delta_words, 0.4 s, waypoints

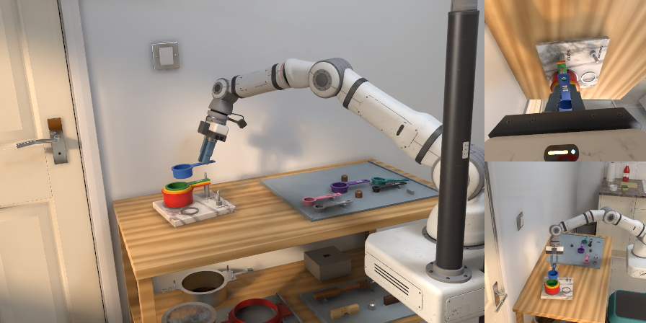R -145 421 1530, -37 91 -20, 47 0 -88, 19. Base. Camera 571, -2 27 96, 100 6 0

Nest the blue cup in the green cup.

R left 21 down 22 near 4 tipaway 0 close 8 B500500500
